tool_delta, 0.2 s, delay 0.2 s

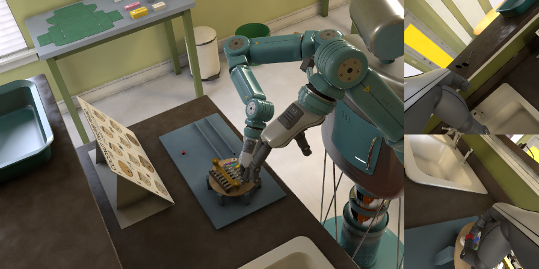R 23 1055 902, -3 100 -5, -51 -6 -86, 1, tips 18 34 106, 18 57 108, 7 44 63. L 74 612 552, 0 100 0, 89 0 45, 96, tips 15 12 123, 21 -106 124, 4 -106 125. Base. Camera 1137, -9 68 73, 99 13 0

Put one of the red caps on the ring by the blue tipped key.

R500500504500500500499t500504499i501494497m500500500 L500500500 B500500500
